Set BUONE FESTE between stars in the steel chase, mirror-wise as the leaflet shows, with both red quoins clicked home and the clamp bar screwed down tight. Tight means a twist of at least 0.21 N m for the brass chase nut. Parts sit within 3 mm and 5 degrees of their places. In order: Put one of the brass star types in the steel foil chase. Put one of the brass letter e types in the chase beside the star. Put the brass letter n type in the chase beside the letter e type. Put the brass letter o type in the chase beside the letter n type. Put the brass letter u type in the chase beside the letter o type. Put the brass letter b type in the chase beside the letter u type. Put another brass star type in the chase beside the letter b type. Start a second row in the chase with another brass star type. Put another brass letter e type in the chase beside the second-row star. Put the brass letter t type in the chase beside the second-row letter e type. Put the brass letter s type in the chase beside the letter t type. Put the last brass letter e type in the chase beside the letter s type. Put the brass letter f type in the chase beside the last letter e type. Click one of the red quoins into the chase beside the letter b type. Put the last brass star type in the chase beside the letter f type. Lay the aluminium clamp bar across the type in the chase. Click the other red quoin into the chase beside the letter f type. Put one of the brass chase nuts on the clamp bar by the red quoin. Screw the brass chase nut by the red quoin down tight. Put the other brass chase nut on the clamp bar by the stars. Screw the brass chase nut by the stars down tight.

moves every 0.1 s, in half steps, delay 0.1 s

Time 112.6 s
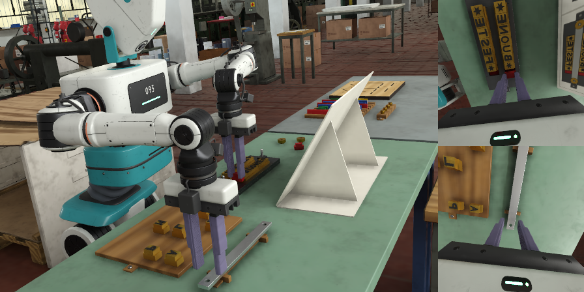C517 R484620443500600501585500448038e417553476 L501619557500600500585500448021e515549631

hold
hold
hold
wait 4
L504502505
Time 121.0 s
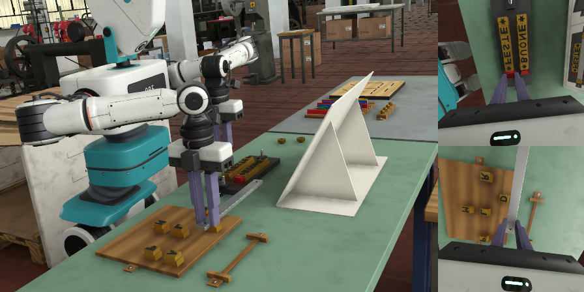C517 R483613477500600500585500448023e408549475 L491612566500600501586500449021e516543638

L494542496
L503526503
hold
L501502502
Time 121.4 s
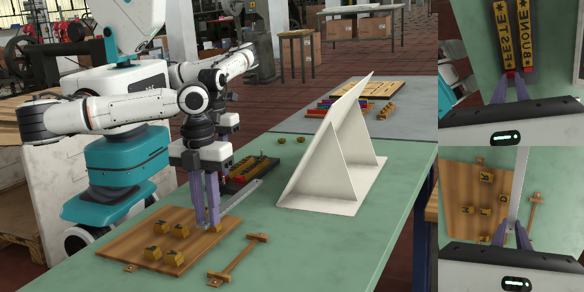C517 R483613477500600500585500448023e408549475 L490619564500600500585500447021e516547635

hold
L500500500
hold
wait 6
L504504505500498500500
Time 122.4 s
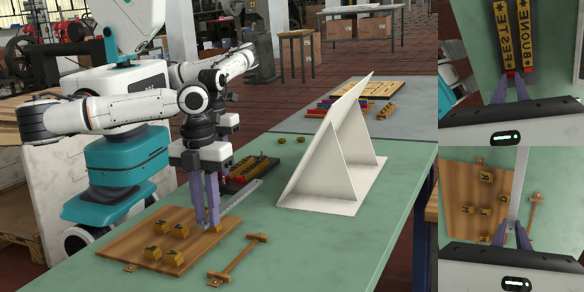C517 R483613477500600500585500448023e408549475 L490619564500600500585500447021e516547635

L506508508
L505512507
L501516502
L500518500
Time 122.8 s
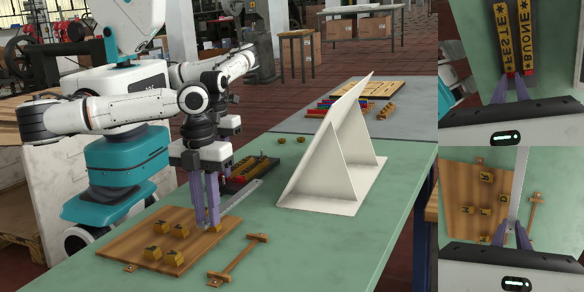C517 R483613477500600500585500448023e408549475 L491621565500600500585500448021e516548636

L500516500
hold
hold
L500504500
L500498500
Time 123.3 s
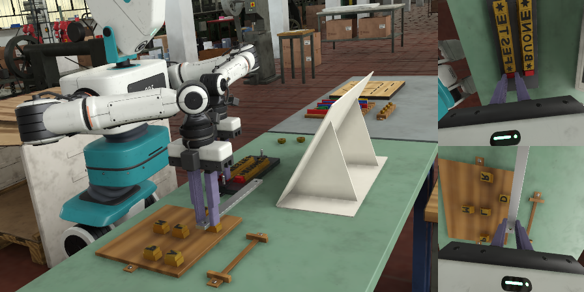C517 R483613477500600500585500448023e408549475 L490623565500600500585500448021e517549636

hold
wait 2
L502502499500500500515
L502502499500500500510
hold
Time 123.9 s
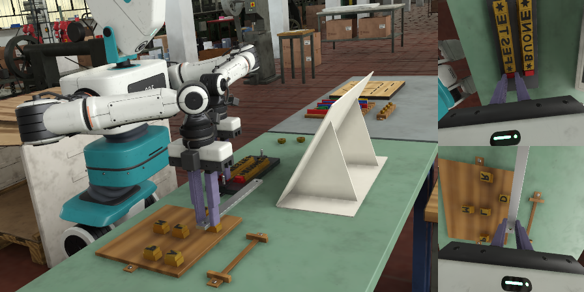C517 R483613477500600500585500448023e408549475 L490623565500600500585500448021e517549636

hold
hold
hold
R500498506 L498494501
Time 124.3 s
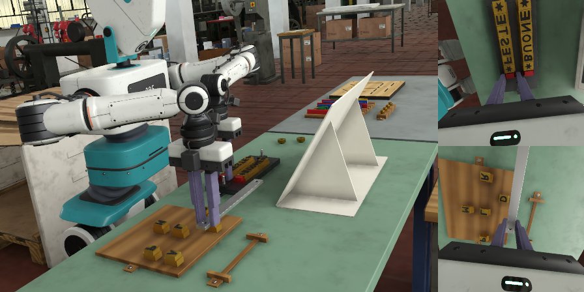C517 R483613477500600500585500448023e408549475 L491623565500600500585500448031e517549636

R503500529 L499472503e496478502
R507500558 L506448510500500500513
R511498590 L532452541500502500500
R513498616502500499500 L560468572
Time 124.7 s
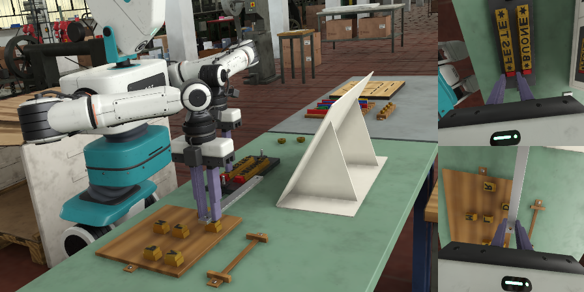C517 R485613489500600499585499448023e411548476 L494614569500600500585500447039e517545641

R515500626e543482515 L575484592501502502500
R513500626e554480521 L579496597500504500500
R513498626e561480527 L580500599502504499500
R513498626e568482533 L580500599
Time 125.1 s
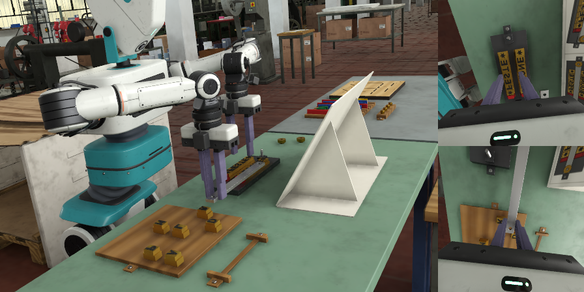C517 R488613513500600499585500448023e419545479 L509612587500600499584499446044e520546659

R515498626e573480541 L579500597502504499500
R515500626 L580500599
R514500622 L580500599502502499500e478510583
R512500614 L579500597502504499500e475508575
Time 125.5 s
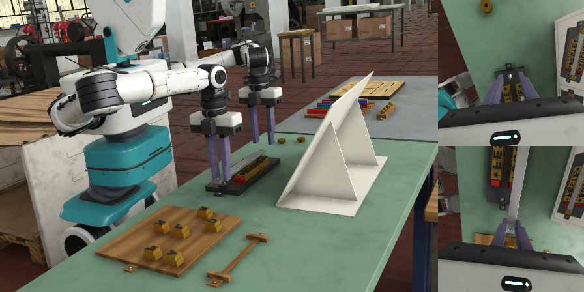C517 R491613545500600499585500448023e440539491 L529612612500600500583500444044e517550686

R511504584 L579500597e474512567
R506510552 L582500598500502500500e475514556
R503510523 L581500596500504500500e475510549
L578502595502504499500
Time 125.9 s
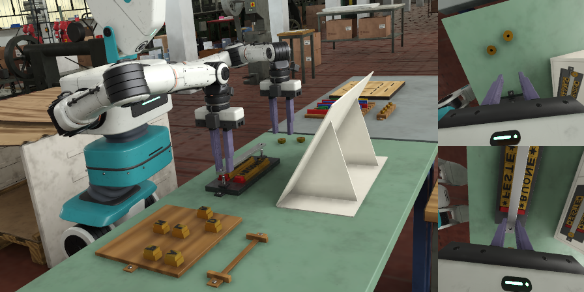C517 R493614558500600500585500448023e448539498 L547612634499600499581500441044e511552700

L574514590
R502500499 L564528577501502497500
L539540547
L513544516
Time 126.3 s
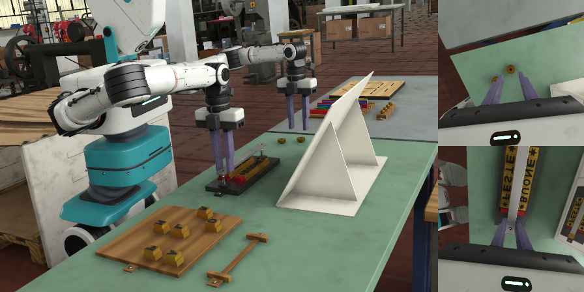C517 R493615558500600500585500448023e448539498 L560617649499600499580500440044e509555704

R499500498 L500530500
L499510498
hold
hold
hold
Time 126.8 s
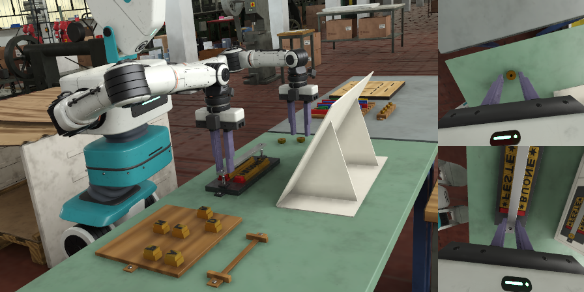C517 R493615558500600500585500448023e448539498 L561622650500600500580500440044e509557704

hold
L501500497
hold
L499500498
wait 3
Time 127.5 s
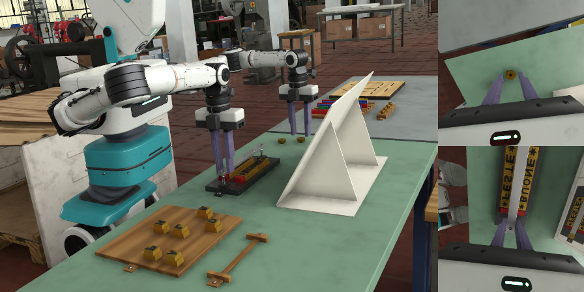C517 R493615558500600500585500448023e448539498 L561622650500600500580500440044e509557704

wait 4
R500504500
R501510502
R501512502
R500512500
R500518500
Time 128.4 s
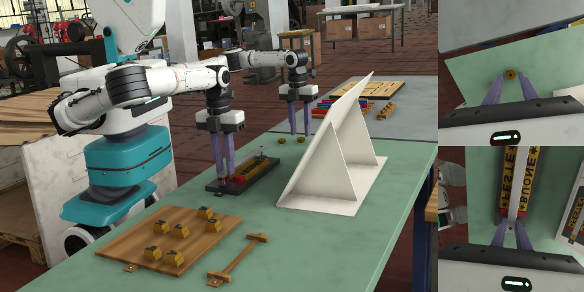C517 R493617558500600500585500448023e448540498 L561622650500600500580500440044e509557704

R500524500
R501524502
R499520503
R500510500
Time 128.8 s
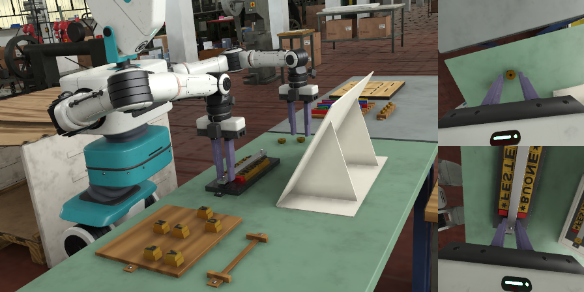C517 R493622558500600500585500448023e449543498 L561622650500600500580500440044e509557704

R500502500
hold
hold
R500502500500500500515 L500512500
R500502500500500500511 L501522502500502500500
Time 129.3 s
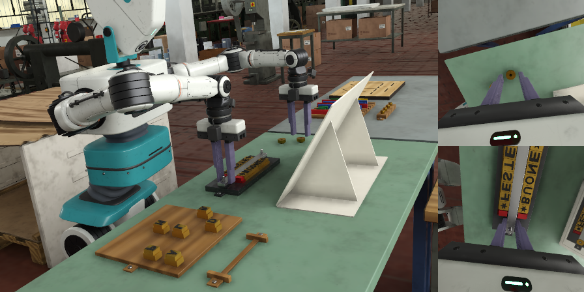C517 R493623558500600500585500448023e450543498 L561622650500600500580500440044e509557704

L499524503
L498520501500500500474
L500512500
hold
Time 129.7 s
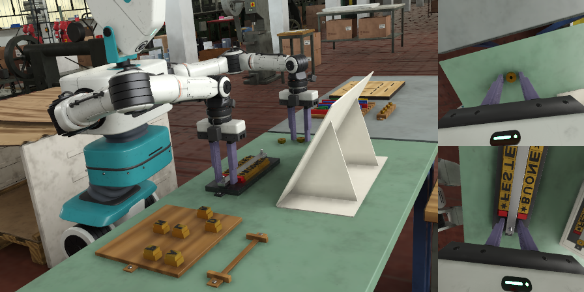C517 R493623558500600500585500448034e450543498 L560627650500600500580500439044e509559705

hold
hold
hold
L500496500
L500472500e501486497
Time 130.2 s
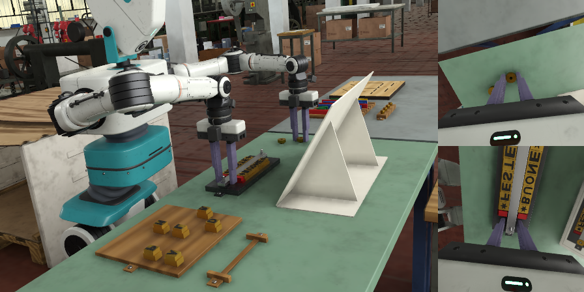C517 R493623558500600500585500448034e450543498 L561627650500600500580500439029e509559705

R500496500 L498446496e502478495
R500472500 L485430478e504472490
R499448498500498500508 L469432457
R493438488500486500500 L449456430
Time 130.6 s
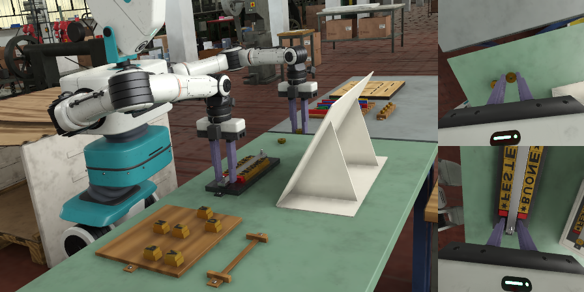C517 R493619558500600500585500448034e448540498 L558615647501600500580499440029e509553703

R485444474500470500500 L435486410
R473466455500446500500 L429500402
R464488439500426500500e446508453 L430500399e524486449
R459498433500416500500 L430500399e525482440
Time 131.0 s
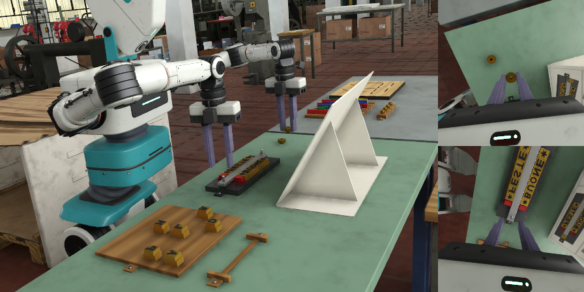C517 R490609552501600500595499470042e443539493 L546611630501600500580500439029e513552697

R458500431500414500500 L428500400e524484434
R458502431499414503500 L429500402
R458500431499414503500 L429500402
R458500429498414501500 L429500402
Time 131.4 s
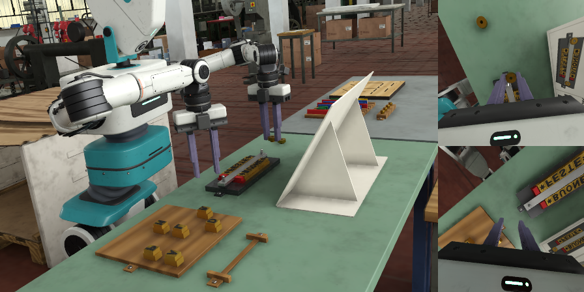C517 R480609537501600501594499534042e428543483 L530611608501600500580500440029e518548682

R458500429498414501500 L429500402e510486405
R458502431498414501500 L430500399e503484403
R458500431498414501500 L431498401e496488396
R458500431498412501500 L429498402e489494394
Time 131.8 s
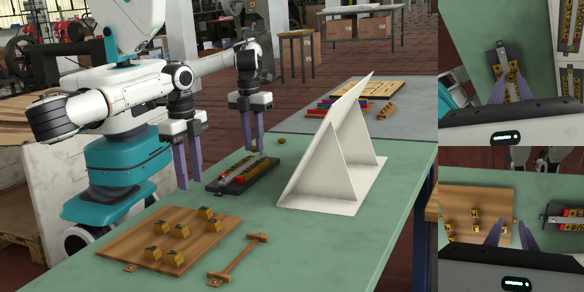C517 R471609521501600501553499584042e411549476 L514612586500600501580500439029e520546660

R459500433499416503500 L431500401e481494395
R464500444499430503500 L432500405e474494400
R474500459500446500500 L438500413e469496409
R486500478498470501500 L455510439
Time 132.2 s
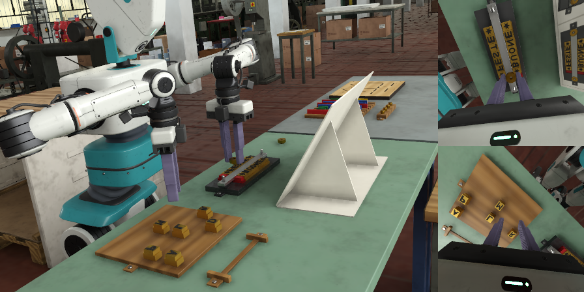C517 R462609507500600501495499600042e396554474 L498611564500600501580500439029e516544637

R497500493498490501500 L475516465
L492514486
hold
L500502500
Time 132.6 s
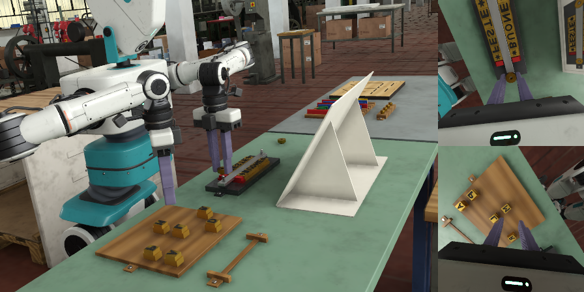C517 R460609504500600500481500598042e393555473 L491614555500600500580500440029e512545627

L500500500
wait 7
L500502500
L501506502
L501510502
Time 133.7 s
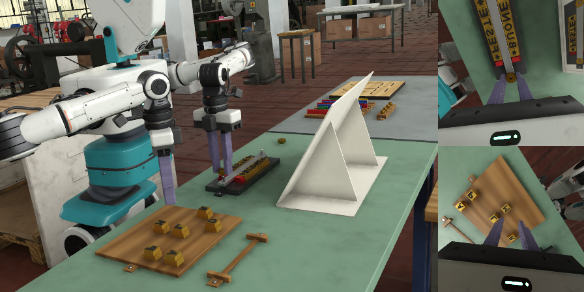C517 R460609504500600500482500598042e393555473 L491615555500600500580500439029e512546627

L500512500
L500516500
L500518500500508500500
L500510500500546500500
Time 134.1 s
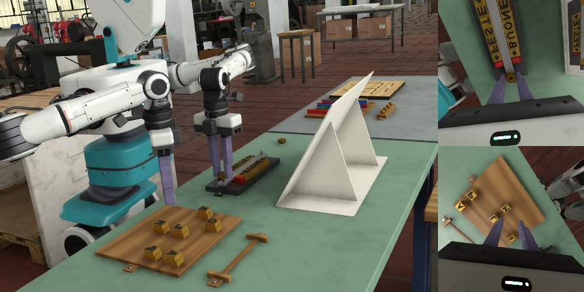C517 R460609504500600500482500598042e393555473 L491618555500600500579500439029e512547627

L500502500500588500500e502510499
L500502500500606500500
L500502500500600500500e501510497
L500502500500562500500
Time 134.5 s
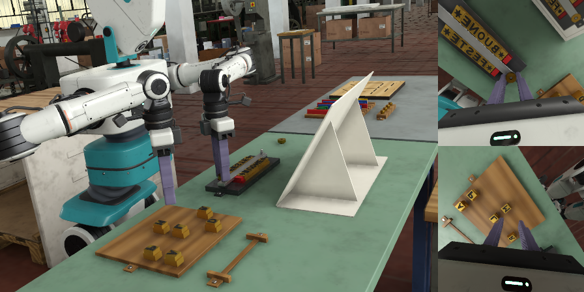C517 R460609504500600500482500598042e393555473 L491618555500600500518500402029e513550627

L500502500500522500500
hold
hold
L500502500500500500515
L500502500500500500513
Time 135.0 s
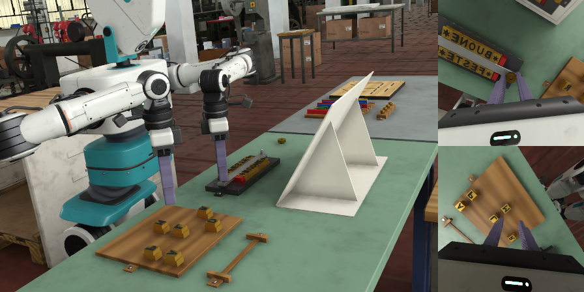C517 R460609504500600500482500598042e393555473 L491618555500600500507500400029e513550627

hold
hold
L501496502500498500500
L505476507500492500500
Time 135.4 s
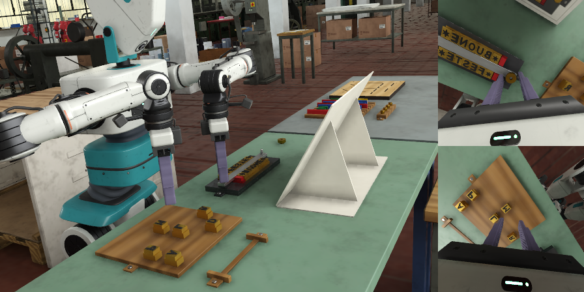C517 R460609504500600500482500598042e393555473 L491618555500600500508500400042e513550627

R502500504 L509460516500484500500
R511500521500498500500 L520470537500456500500e512476538
R527502545500496500500 L531488559500426500500e519478561
R544502570500494500500 L538498571500412500503
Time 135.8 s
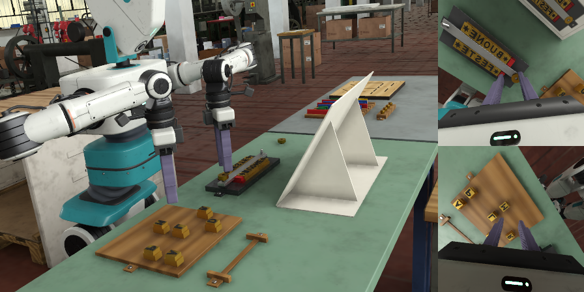C517 R462609508500600500481500598042e395554473 L495613561500600500533500405042e515547632

R554504588500492500500e595474515 L539498573501410502500
R557504596500492500500 L540500575503410501500
R558502599500492500500 L540500575502410499500
R559504601502490499500 L539500573500410500500e504488576
